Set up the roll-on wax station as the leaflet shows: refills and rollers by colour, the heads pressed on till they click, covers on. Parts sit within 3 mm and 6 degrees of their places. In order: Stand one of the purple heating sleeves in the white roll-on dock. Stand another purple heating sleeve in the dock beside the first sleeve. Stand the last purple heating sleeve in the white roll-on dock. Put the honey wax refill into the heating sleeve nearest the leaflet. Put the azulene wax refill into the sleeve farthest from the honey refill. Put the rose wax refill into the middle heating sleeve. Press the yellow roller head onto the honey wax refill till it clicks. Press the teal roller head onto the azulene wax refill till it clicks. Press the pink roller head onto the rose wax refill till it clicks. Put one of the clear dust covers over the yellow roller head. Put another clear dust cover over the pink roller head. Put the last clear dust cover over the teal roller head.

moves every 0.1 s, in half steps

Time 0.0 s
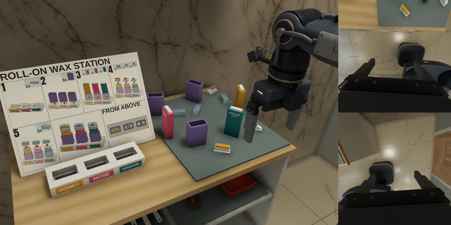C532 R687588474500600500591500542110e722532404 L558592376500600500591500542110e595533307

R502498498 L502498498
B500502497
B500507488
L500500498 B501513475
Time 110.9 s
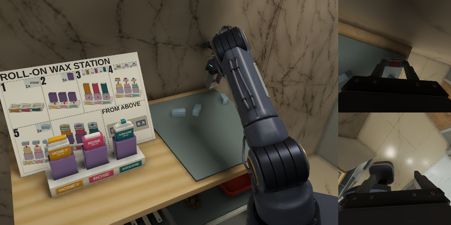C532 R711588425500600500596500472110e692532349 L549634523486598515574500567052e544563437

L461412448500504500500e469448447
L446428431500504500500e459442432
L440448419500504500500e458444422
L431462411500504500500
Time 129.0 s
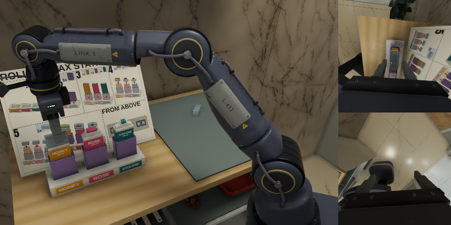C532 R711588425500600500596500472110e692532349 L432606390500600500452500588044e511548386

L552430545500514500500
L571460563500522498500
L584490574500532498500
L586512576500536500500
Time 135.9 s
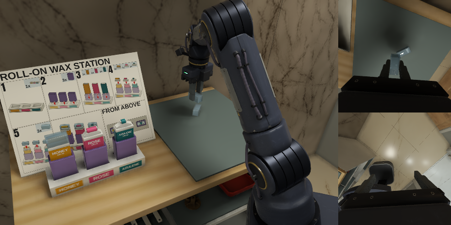C532 R711588425500600500596500472110e692532349 L526626473500600500576500565023e531539399

L430470429500460500500
L432472431500462500500
L432472431498462500500
L430472429498460500500
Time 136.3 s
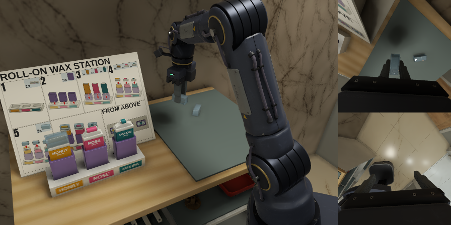C532 R711588425500600500596500472110e692532349 L510619457500600500551500586023e533534388

L430472431500460500500
L430472429500460500500
L430472429500462500500
L430470429498462500500
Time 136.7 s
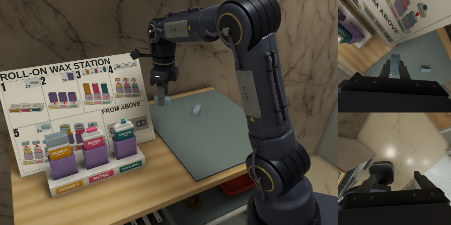C532 R711588425500600500596500472110e692532349 L495614443501600500524500597023e536532381

L432472431498462500500
L430472431500460502500
L430472431500460502500
L432470431500462500500
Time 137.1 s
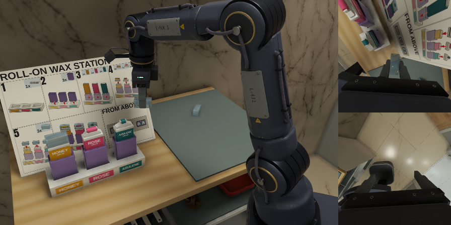C532 R711588425500600500596500472110e692532349 L480608429500600500496500600023e538531379

L432472429500462500500
L432472429500462500500
L432472431500462500500
L430476429498462500500
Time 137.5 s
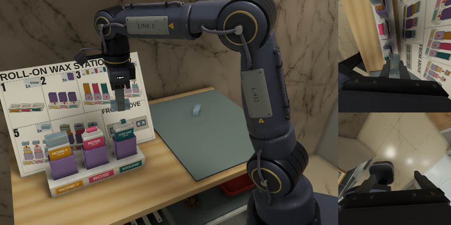C532 R711588425500600500596500472110e692532349 L468603417501600500471500596023e536532381

L428480428498464502500
L432490431500474502500
L439502437500484500500e462520510
L460520458500494500500
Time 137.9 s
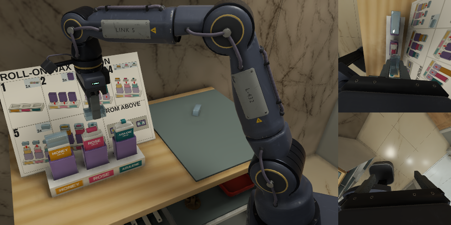C532 R711588425500600500596500472110e692532349 L453601403501600500453500588023e529536384

L479528477
L494518492
hold
hold
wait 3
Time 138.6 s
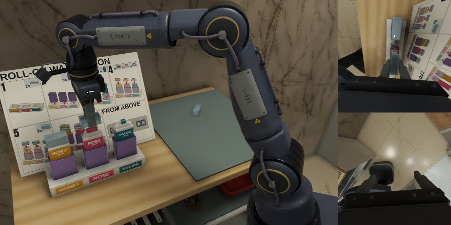C532 R711588425500600500596500472110e692532349 L450605400500600500453500588023e526537385

L502508498
L504516496
L504520498498498504500
L504520500496500508500
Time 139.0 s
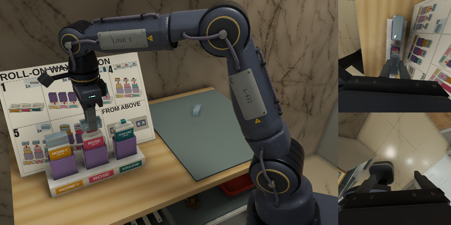C532 R711588425500600500596500472110e692532349 L451608400498600499452500588023e527537384

L504520500495500510500
L502518498495500510500
L500512496496500508500
L498506496500500502500
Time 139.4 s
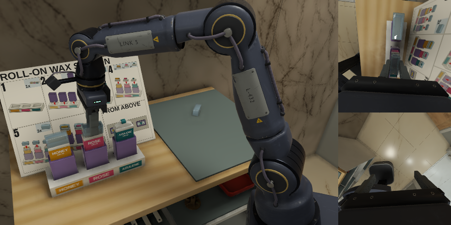C532 R711588425500600500596500472110e692532349 L451612400492600496452500588023e529535384

L498504496504500492500
L498504496507500486500
L500504498507500488500
L502502498
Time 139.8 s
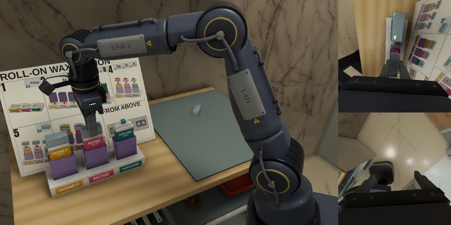C532 R711588425500600500596500472110e692532349 L450613400500600500452500588023e526537385

hold
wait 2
L500502498500500500521
hold
hold
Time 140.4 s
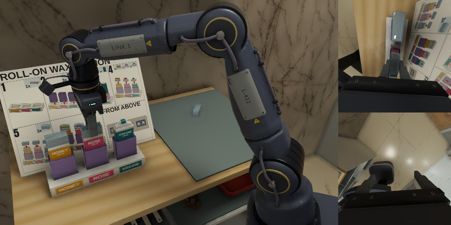C532 R711588425500600500596500472110e692532349 L451613400500600500452500588024e526537385

hold
hold
L502498498
L502494500
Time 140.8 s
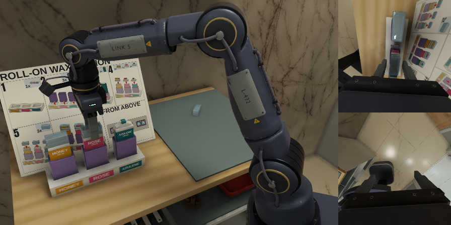C532 R711588425500600500596500472110e692532349 L451613400500600500452500588044e525537385

L506478502
L512460509
L532452530500508500500
L551456552500516500500
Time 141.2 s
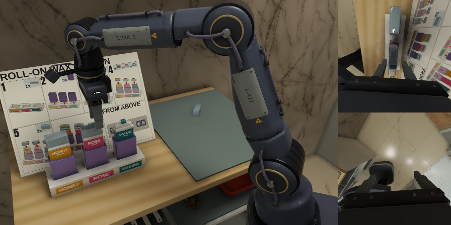C532 R711588425500600500596500472110e692532349 L455606404500600500456500590044e529535384

L557474555500526500500
L553490551500534500500
L546502548500538500500
L544506546500538498500
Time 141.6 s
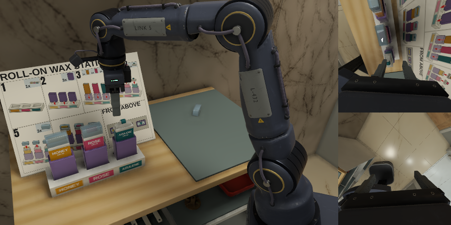C532 R711588425500600500596500472110e692532349 L466604415499600499479501598044e535532381

L542506542500538498500
L542506542502538500500
L542506542502538500500
L544508542500538500500
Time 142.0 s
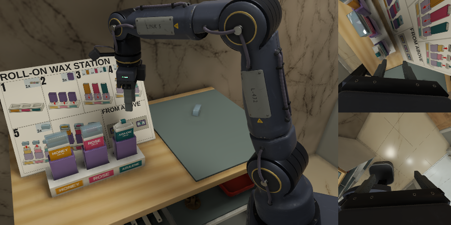C532 R711588425500600500596500472110e692532349 L475606425500600500506500600044e537531380

L544508542500538500500
L544508542500538500500
L542506542500538500500
L542506542500536498500
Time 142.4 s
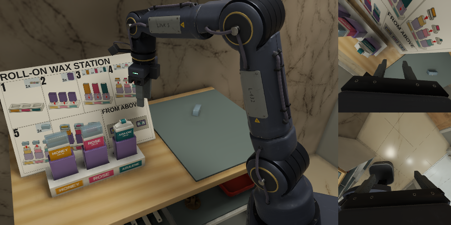C532 R711588425500600500596500472110e692532349 L483607433499600499530501595044e537531379

L542508542500538498500
L542508542500538500500
L544508544502538500500
L542508542502538500500
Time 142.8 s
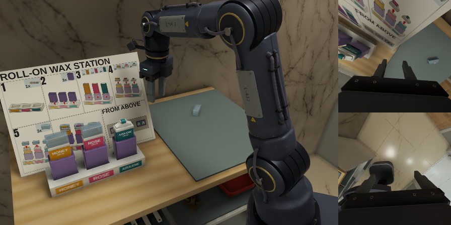C532 R711588425500600500596500472110e692532349 L492609442500600499555501583044e536532380

L542508542500538500500
L542506542500538500500
L542506542500538500500
L542508542500538500500
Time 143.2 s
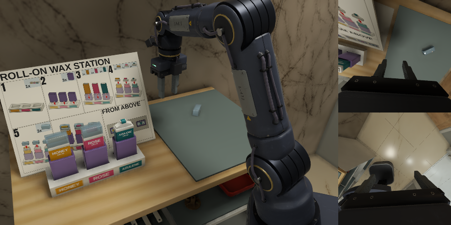C532 R711588425500600500596500472110e692532349 L502611452499600499578501562044e535533383

L542508542500538500500
L544506542502538498500
L542506542502538498500
L544508542500538500500
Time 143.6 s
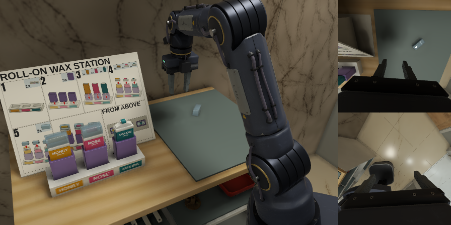C532 R711588425500600500596500472110e692532349 L511613462500600500593500538044e533534388

L542508542500536500500
L542508542500538500500
L540512540502538500500
L540518540502538500500
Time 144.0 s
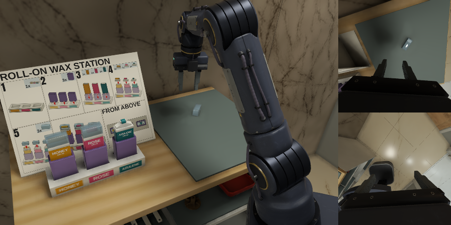C532 R711588425500600500596500472110e692532349 L520616471500600500599500511044e531537395

L538526538500538500500e486520537
L536532536500538500500
L532544532500538500500
L529552529502536500500
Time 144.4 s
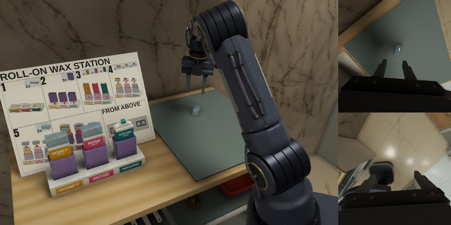C532 R711588425500600500596500472110e692532349 L527624478500600499599500484044e529541403

L523560519500528500500
L517564513500520500500
L508552508502510500500
L504536502502504500500
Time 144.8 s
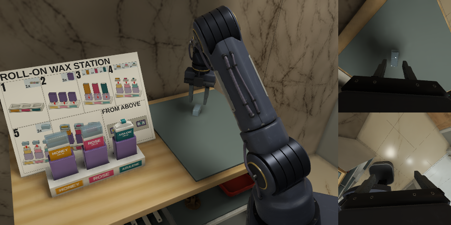C532 R711588425500600500596500472110e692532349 L530636481500600500596500471044e527545409

L502520498
L500510498
hold
L500500498
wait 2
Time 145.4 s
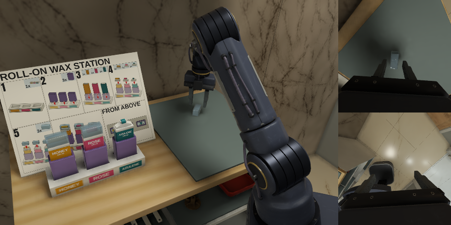C532 R711588425500600500596500472110e692532349 L530638481500600500596500471044e527546410

L500510498
L498520498500502500500
L498528496
L500526498
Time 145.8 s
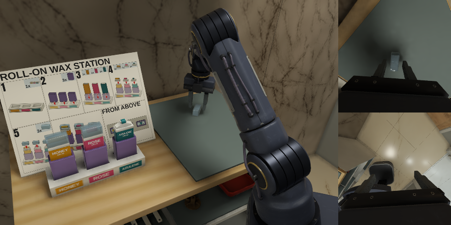C532 R711588425500600500596500472110e692532349 L530642481500600500595500470044e527547412

L500520498
L500510498
L500504498
hold
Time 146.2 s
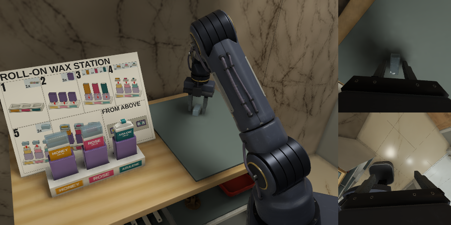C532 R711588425500600500596500472110e692532349 L530645481500600500595500470044e526548413

hold
L500498498500500500460
L500498498500500500460
L500498498500500500460
L500498498500500500460
